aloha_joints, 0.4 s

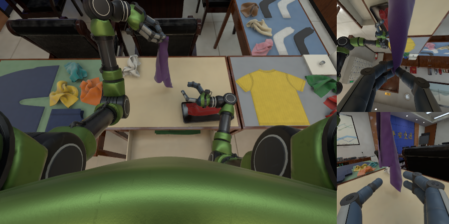R joints 17 -5 92 87 -108 -2, 497 -106 959, 63 77 -4, 77 -63 -1, 44, tips 0 -31 145, 12 30 146, -12 30 147. L joints 1 33 109 50 -94 -144, 582 29 1228, -20 -80 -56, 97 -23 -2, 0, tips 0 7 146, 12 -3 147, -12 -2 147. Torso joints 659. Base. Head 0 69. Camera 90 0 1638, 36 0 -93, 0 -100 0
[0.009, 0.579, 1.908, 0.879, -1.637, -2.518, 0.00, 0.000, 0.007, 0.146, 0.012, -0.003, 0.147, -0.012, -0.002, 0.147, 0.304, -0.088, 1.608, 1.526, -1.886, -0.034, 0.35, 0.000, -0.031, 0.145, 0.012, 0.030, 0.146, -0.012, 0.030, 0.147, 0.659, 0.000, 0.000, 0.000, 0.000, 1.198]

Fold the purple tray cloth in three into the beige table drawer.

[-0.003, 0.704, 1.665, 1.080, -1.746, -2.727, 0.00, 0.000, -0.008, 0.139, 0.012, 0.010, 0.141, -0.012, 0.011, 0.141, 0.238, -0.077, 1.576, 1.535, -1.865, -0.066, 0.35, 0.000, -0.031, 0.145, 0.012, 0.030, 0.146, -0.012, 0.030, 0.147, 0.659, 0.000, 0.000, 0.000, 0.001, 1.198]
